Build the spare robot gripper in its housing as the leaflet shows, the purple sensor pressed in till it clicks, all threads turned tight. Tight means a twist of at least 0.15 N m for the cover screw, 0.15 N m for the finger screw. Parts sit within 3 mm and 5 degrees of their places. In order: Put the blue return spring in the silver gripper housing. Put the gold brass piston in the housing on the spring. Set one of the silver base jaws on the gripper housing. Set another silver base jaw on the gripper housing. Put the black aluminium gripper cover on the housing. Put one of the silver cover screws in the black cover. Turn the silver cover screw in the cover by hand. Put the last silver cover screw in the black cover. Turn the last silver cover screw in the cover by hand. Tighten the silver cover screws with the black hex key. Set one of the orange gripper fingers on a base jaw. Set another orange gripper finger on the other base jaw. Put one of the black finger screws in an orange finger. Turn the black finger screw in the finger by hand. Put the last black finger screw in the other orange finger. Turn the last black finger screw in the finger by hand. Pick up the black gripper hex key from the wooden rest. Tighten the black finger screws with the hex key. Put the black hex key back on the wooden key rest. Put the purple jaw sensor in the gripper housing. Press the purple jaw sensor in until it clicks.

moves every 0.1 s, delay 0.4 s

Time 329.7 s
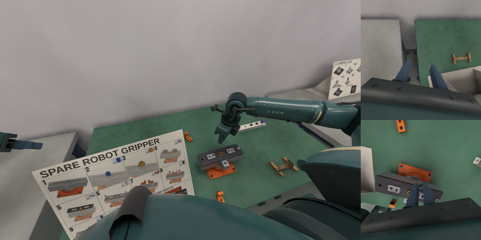C543 R550616331500600500565499576012e615552300 L382586306501587550600499500047e371540204 E483543

R482508485500490501500
R490509492500493500500
R497509497500496500500
hold
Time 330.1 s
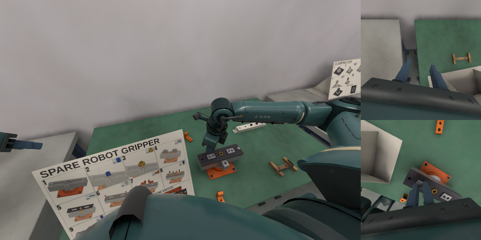C543 R535615320501600500549499587012e608554307 L382586306501587550600499500047e371540204 E483543

R500502500
hold
hold
R501500501499500499500
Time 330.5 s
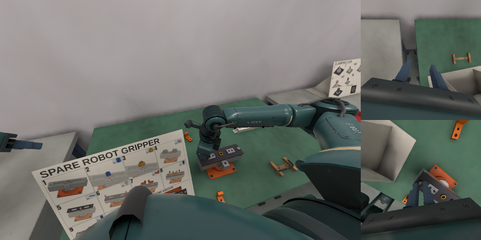C543 R530618315500600500539499592012e604557310 L382586306501587550600499499047e371540204 E483543

R501501501
R500502501499500499500
R500503501
R500505500
